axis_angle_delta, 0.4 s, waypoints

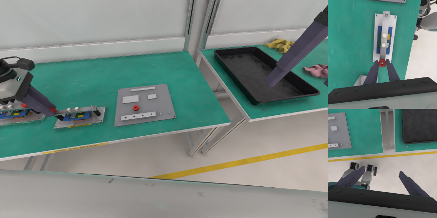R 360 -300 285, 0 0 -100, 0 -100 0, 128. L 377 491 80, -1 0 -100, -90 -44 0, 28. Base. Camera 143 5 449, 59 4 -81, 6 -100 0

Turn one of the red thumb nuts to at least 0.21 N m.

right position: 0.0 0.0 0.0
left position: 0.0 0.0 0.0; rotation: 0.00 0.00 -1.00 48.4; gripper: 0.0
base: 0.0 0.0 0.0
